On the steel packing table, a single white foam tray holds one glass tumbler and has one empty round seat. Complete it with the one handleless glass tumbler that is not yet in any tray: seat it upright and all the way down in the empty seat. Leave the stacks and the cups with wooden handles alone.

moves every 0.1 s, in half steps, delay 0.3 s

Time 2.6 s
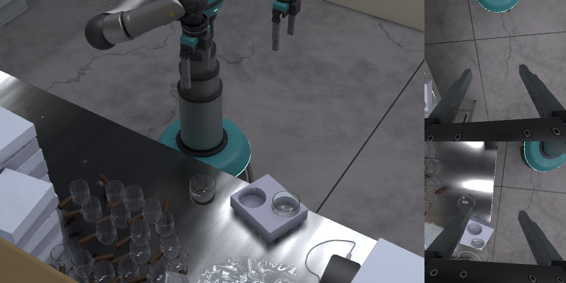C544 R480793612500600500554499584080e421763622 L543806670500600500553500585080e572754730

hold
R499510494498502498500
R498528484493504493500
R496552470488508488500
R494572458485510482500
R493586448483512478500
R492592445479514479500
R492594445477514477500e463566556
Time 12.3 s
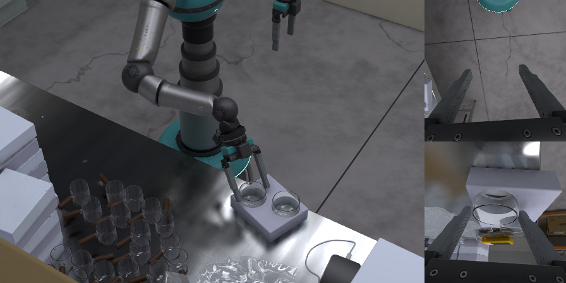C544 R519851566532581451583500555080e439802626 L543806670500600500553500585080e572754730

R479444537
R482458531
R487470522
R493484511
hold
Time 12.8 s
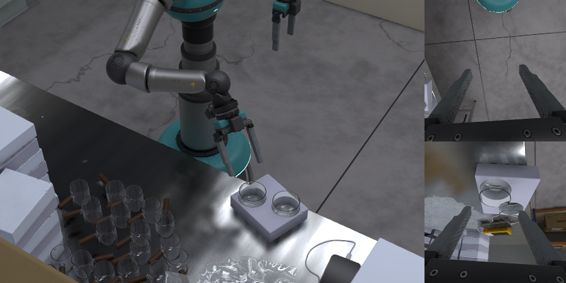C544 R513835575532581450584500555080e429792625 L543806670500600500553500585080e572754730

R500500500
hold
hold
hold
hold
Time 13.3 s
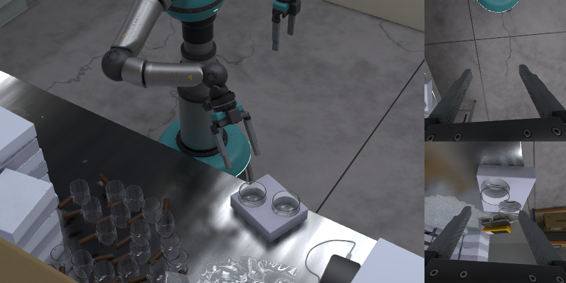C544 R512834576532581451584500555080e428791624 L543806670500600500553500585080e572754730

hold
hold
hold
hold
hold
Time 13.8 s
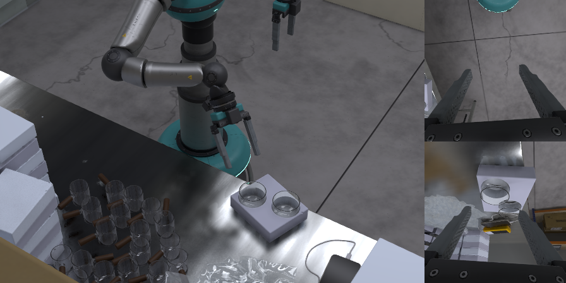C544 R512834576532581451584500555080e428791624 L543806670500600500553500585080e572754730

done
